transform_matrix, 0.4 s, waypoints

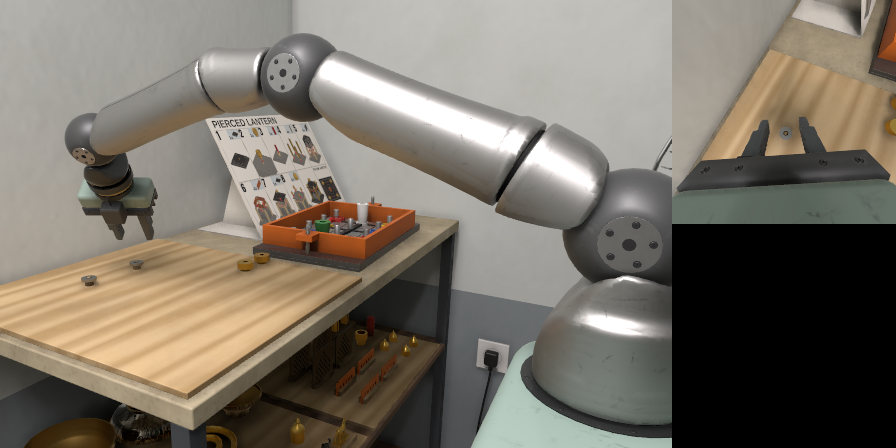R 815 -99 78, 30 -53 -79, -87 -50 0, 42. Base. Camera 52 559 328, 46 -86 -24, -88 -47 1
matrix: 0.396 -0.867 0.303 0.815 -0.683 -0.499 -0.533 -0.099 0.614 0.004 -0.790 0.078; gripper: 0.042
base: 0.000 0.000 0.000

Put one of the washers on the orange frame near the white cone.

matrix: 0.393 -0.867 0.307 0.814 -0.684 -0.499 -0.533 -0.099 0.615 0.000 -0.789 0.036
